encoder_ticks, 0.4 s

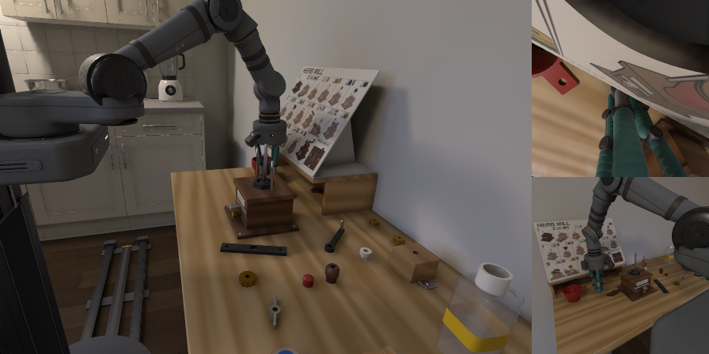R joints 15 -35 51 95 -10 37 -65, 607 104 22, 5 1 -100, 97 -24 5, 20. Torso joints 775. Base. Camera 303 -732 381, 31 88 -36, 95 -31 4
2221,1644,2623,3124,1933,2469,1308,20,775,0,0,2048

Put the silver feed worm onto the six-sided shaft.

2224,1648,2558,3140,1919,2529,1288,0,775,0,0,2048
